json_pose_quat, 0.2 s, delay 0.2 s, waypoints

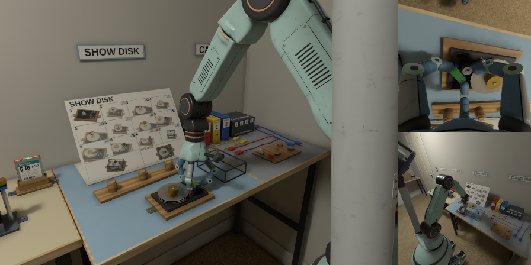R 405 68 36, -9 10 -99, 32 94 7, 40, tips 0 -31 133, 21 12 131, -26 15 133. Base. Camera -146 457 464, 75 -56 -35, -60 -80 0
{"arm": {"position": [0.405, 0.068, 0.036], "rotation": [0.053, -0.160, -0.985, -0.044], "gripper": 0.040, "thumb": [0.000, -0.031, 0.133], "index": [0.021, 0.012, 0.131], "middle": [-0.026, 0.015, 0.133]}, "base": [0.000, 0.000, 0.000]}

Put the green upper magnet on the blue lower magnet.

{"arm": {"position": [0.405, 0.067, 0.037], "gripper": 0.041, "thumb": [0.000, -0.032, 0.134], "index": [0.022, 0.012, 0.130], "middle": [-0.027, 0.015, 0.133]}}
